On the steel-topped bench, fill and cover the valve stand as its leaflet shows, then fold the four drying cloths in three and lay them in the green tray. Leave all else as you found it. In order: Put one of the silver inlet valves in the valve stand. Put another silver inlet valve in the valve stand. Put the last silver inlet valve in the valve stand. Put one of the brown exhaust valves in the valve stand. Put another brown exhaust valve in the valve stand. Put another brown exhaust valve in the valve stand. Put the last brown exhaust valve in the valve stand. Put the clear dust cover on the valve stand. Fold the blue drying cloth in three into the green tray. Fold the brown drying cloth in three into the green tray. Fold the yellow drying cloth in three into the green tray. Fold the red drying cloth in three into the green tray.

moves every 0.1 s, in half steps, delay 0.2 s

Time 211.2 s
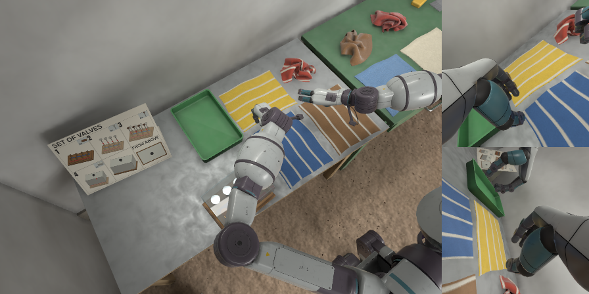C565 R579778440470577556408462503038t521529653i530588655m506588654e732728417 L528782408500600499538499407037t522471653i530413655m506413654e497716276

R479516496472522494500 L494530503
R480516494472522494500 L494530503500504500500
R480516497472524494500 L496532501500504500500
R482516496472524494500e452486509 L497530503500504500500
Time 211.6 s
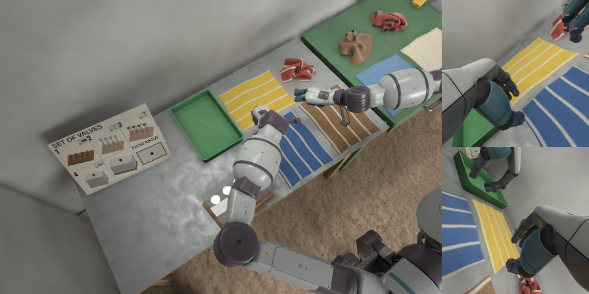C565 R576782439482588543409469525037t521529653i530587655m506587654e723726419 L527788409500600499535499406037t522471653i530413655m506413654e496720276

R480518497472524494500e453486507 L497530503501504499500
R480516497472524494500e453490507 L497528503
R483522497470524493500e455494506 L499534499500502500500
R482518499472522494500 L499526501501502501500
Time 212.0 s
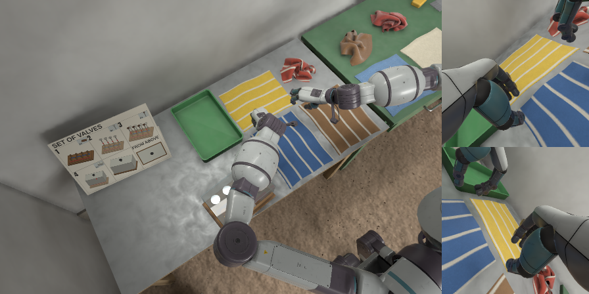C565 R573786438491596527414479546037t521529653i530587655m506587654e713724421 L527794409501600499532499405037t522471653i530413655m506413654e495723276

R484526499472522494500 L500532500
R483532497476520496500 L499526501500502500500
R487546499482516496500 L499526501e500506503
R493550499489510497500 L499520501
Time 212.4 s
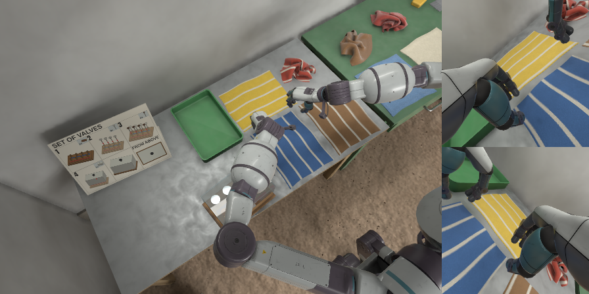C565 R569791436498600508422494562037t521529653i530587655m506587654e705724422 L526800409500600500531500405037t522471653i530413655m506413654e495726277

R497546500 L500516500
R500536500497502500500 L500512500
R500526500e496508501 L500510500
R500514500 L500506500
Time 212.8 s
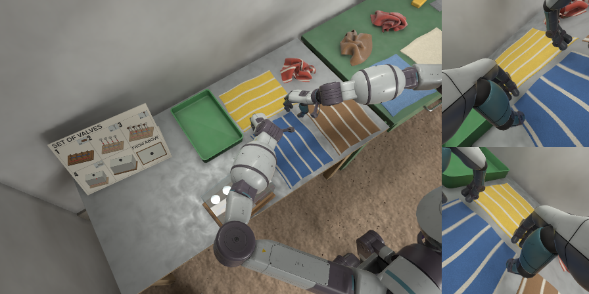C565 R568800436500600500425500567037t521529653i530587655m506587654e702729422 L526804409500600499530499405037t522471653i530413655m506413654e495727277

R499506499
hold
hold
hold
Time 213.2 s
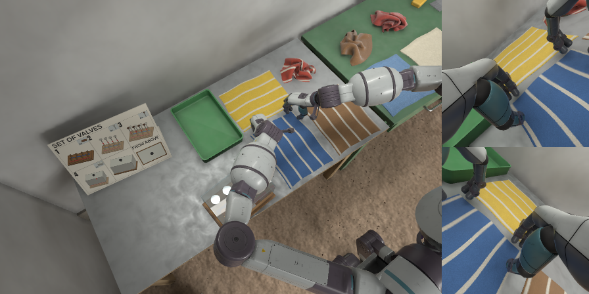C565 R568803436500600500426500567037t521529653i530587655m506587654e702729423 L526805409500600499530499405037t522471653i530413655m506413654e495728277

R501508499 L501508499
R503514497 L503514497
R503518497 L503520494
R503518497 L501518496e499502496
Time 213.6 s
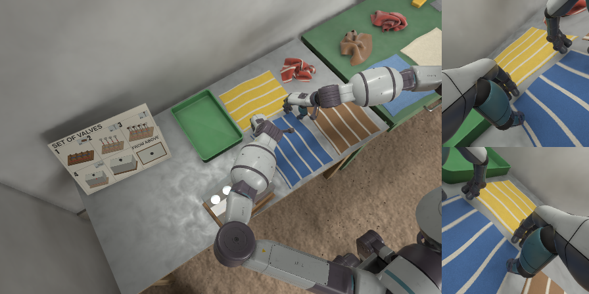C565 R568803436500600500426500567037t521529653i530587655m506587654e702730423 L526806409500600499530499405037t522471653i530413655m506413654e495729277

R501516499 L500516497
R500510500 L501508501
R500506500 L501506501
hold
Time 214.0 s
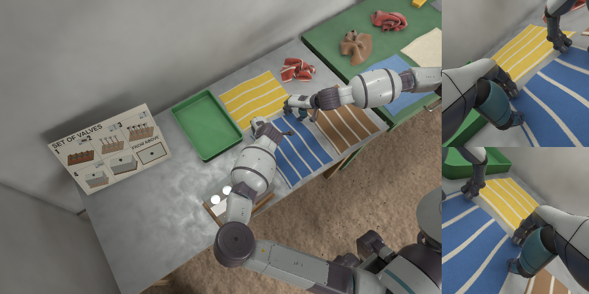C565 R568806435500600500426500567037t521529653i530587655m506587654e702731423 L527809408500600499530499405037t522471653i530413655m506413654e495730277

L500500500
hold
hold
R500502500
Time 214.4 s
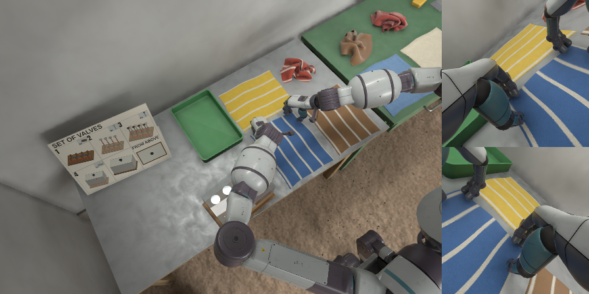C565 R568807435500600500426500567037t521529653i530587655m506587654e702731423 L527809408500600499530499405037t522471653i530413655m506413654e495730277

R500506500 L500504500
R500508500 L500506500
R500508500 L500508500
R500508500 L500508500
R500508500 L500508500
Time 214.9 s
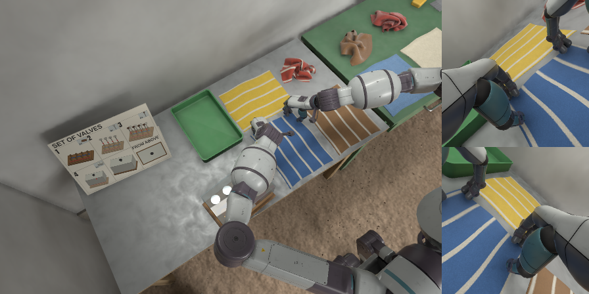C565 R568808435500600500426500567037t521529653i530587655m506587654e702731423 L527810408500600499530499405037t522471653i530413655m506413654e495730278

R500508500 L500508500
R500508500 L500508500
Rt500502501i500495500m500497501 Lt500497500i500505500m500504500
R500506500t500503501i500494500m500496501 Lt500495500i500506500m500505500
